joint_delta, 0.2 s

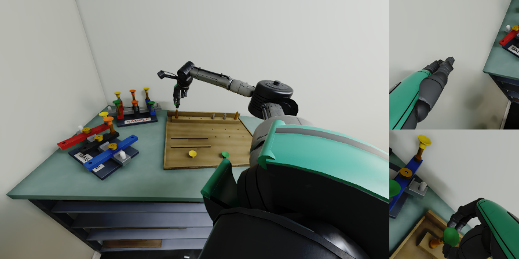R joints 120 79 -112 80 68 -64 48, 547 -585 988, 1 1 -100, 75 -66 0, 28, tips 15 25 125, 24 68 126, 6 69 125, -10 42 58, -21 41 52. L joints 121 51 -68 124 89 -105 71, 392 125 1191, 0 1 -100, -100 0 0, 29, tips 55 -104 74, 27 -143 97, 4 -154 102, -18 -145 97, -39 -121 88. Torso joints 236. Base. Head -55 31. Camera 111 -74 1303, 41 -70 -58, -81 -57 11

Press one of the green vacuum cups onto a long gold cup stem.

R494502500501503508509485t501509498i499496499m500497499r500500500l501500500 L500500500500500500500501t500500500i500501501m500501501r500500500l500498497 B500500500
